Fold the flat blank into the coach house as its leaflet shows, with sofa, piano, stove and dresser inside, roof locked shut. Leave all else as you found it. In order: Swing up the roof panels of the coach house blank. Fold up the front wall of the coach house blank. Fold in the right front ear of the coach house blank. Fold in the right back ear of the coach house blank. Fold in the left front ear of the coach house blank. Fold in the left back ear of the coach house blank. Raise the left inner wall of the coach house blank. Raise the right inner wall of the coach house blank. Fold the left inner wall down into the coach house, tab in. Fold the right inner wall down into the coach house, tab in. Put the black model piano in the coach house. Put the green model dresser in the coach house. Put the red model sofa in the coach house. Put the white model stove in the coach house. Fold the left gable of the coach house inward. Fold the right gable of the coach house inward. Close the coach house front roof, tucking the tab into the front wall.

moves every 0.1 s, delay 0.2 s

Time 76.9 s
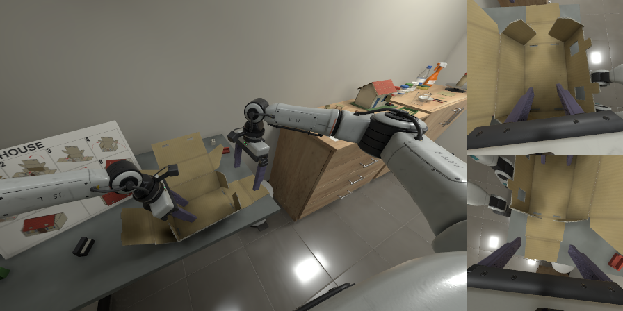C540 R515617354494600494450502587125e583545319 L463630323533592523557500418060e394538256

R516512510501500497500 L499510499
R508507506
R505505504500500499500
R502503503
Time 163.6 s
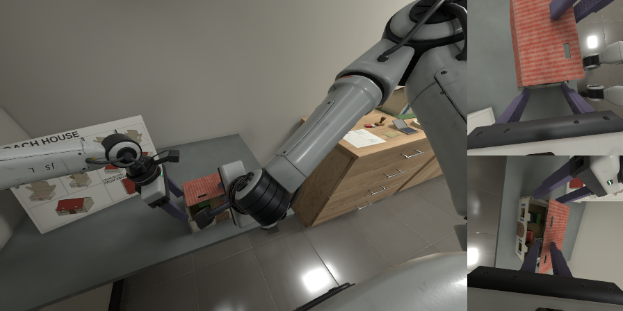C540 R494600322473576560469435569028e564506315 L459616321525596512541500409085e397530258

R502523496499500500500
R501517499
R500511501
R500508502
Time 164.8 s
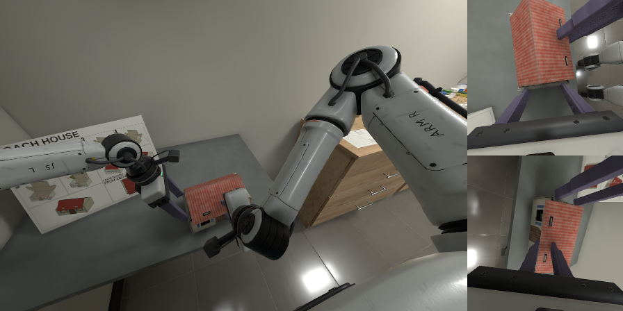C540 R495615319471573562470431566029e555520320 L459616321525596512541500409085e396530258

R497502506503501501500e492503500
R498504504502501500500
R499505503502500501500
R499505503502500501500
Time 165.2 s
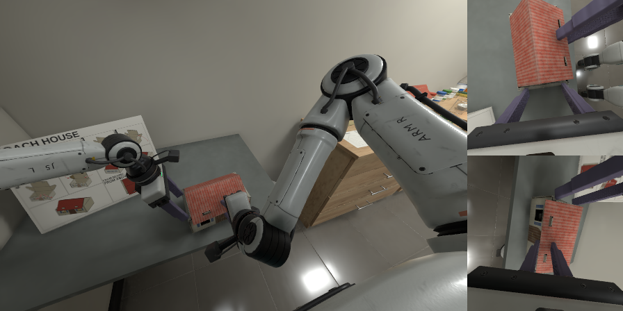C540 R495616320470569566472428563029e553522320 L459616321525596512542500409085e396530258

R499505502502500501500
R499505502
R499505502500500500500
hold
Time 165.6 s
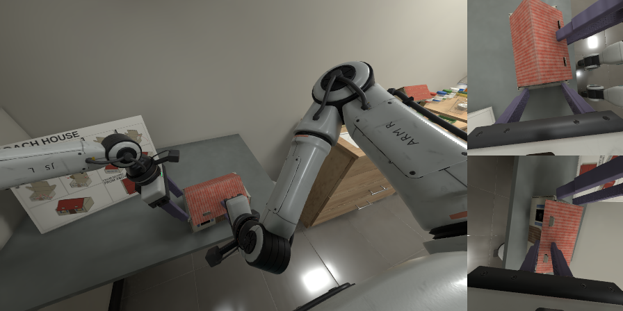C540 R495617320469566569473425560029e550525321 L459616321525596512542500409085e396530258

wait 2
R500504501
R500503500
R501502499
R501499498
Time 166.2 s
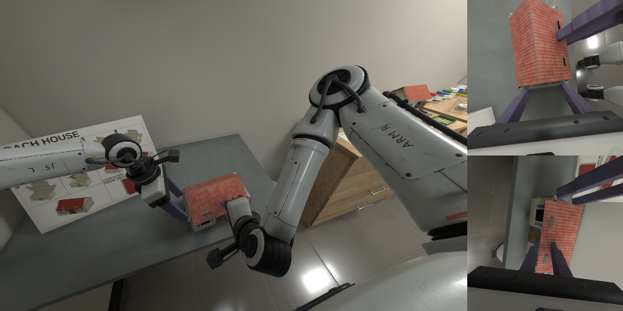C540 R495617320469565569474424559029e550526321 L459616321525596512542500409085e397530258

R501495499499500499510 L499507498
R503489499 L499501498
R505486499499500500526 L499495498
R508481506495500499500 L496491497
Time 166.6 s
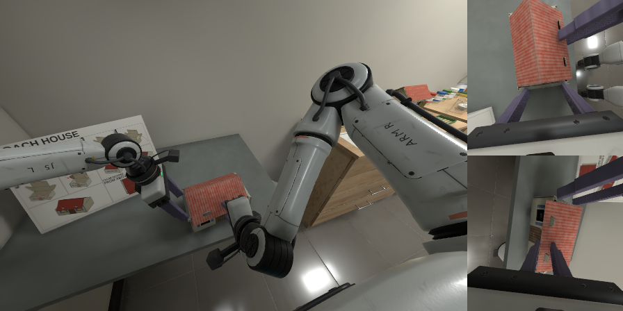C540 R496616319469566568473425560029e550525320 L459616321524596511542500409085e397529257

R512478515491499498512e559473492 L491487496
R526479518486499496500e585472482 L483483492
R541482516482499496510 L477479490
R544483513480498496500e591489458 L475477489
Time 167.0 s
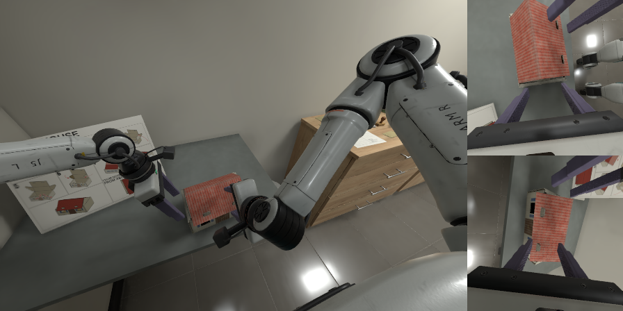C540 R501607323471574561470432567066e566516318 L456611319524597511541500409085e395528256

R541483514479498496510e574507460 L476477490
R536484516480498496500e554520470 L483484492
R532486517481498496500e533526483 L489491495
R524491513486499497500e516519493 L494495498
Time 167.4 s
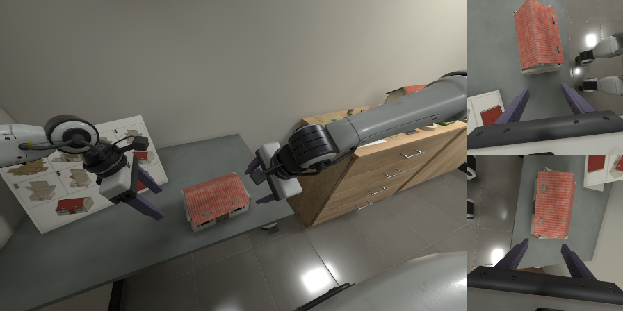C540 R519599330474590535465457583086e604511303 L445601314524596511541500409085e388523247

R515495507492499498504e505509498 L496497499
R509497503496499498500e502505500
R506498502497500498500e501505501
hold
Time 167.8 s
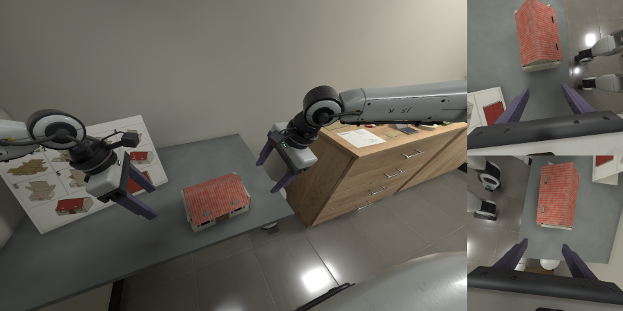C540 R528595334477596518462474589090e614519297 L443599313524596511541500409085e386522244

hold
hold
hold
hold
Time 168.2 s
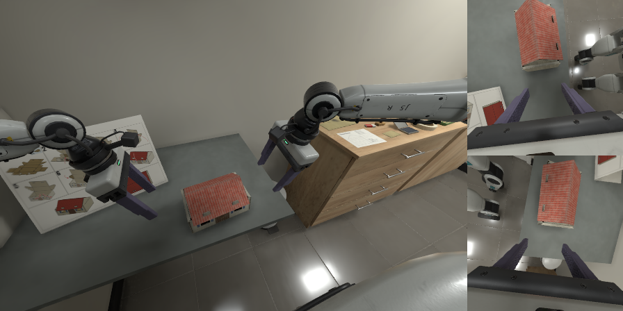C540 R529594335478596516462476589090e614521298 L443599313524597511541500409085e386522244

hold
L500500499
hold
hold
R501500500
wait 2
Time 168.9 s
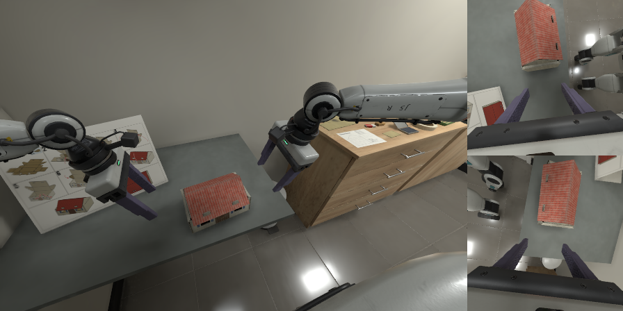C540 R529594335478596516462476589090e614520298 L443599313524597511541500409085e386522243

hold
hold
hold
hold
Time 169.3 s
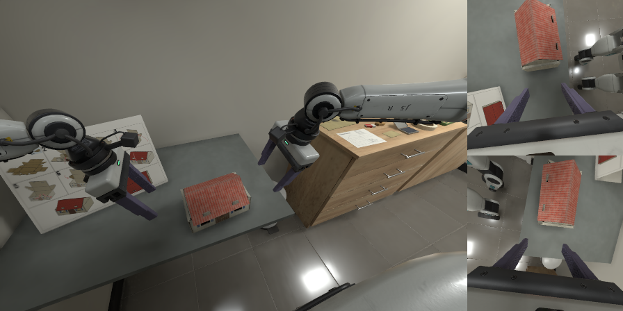C540 R529594335478596516462476589090e614521298 L443599313524597511541500409085e386522243

hold
hold
hold
hold
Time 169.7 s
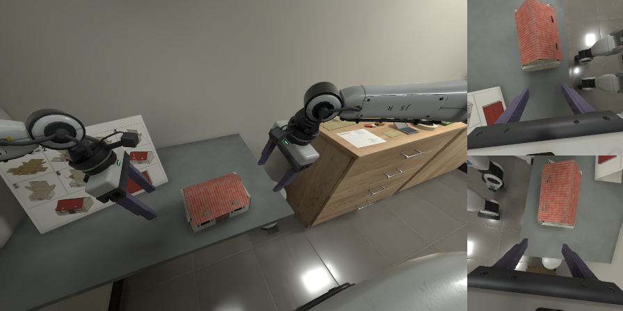C540 R529594335478596516462476589090e614521298 L443599313524597511541500409085e386522243

done
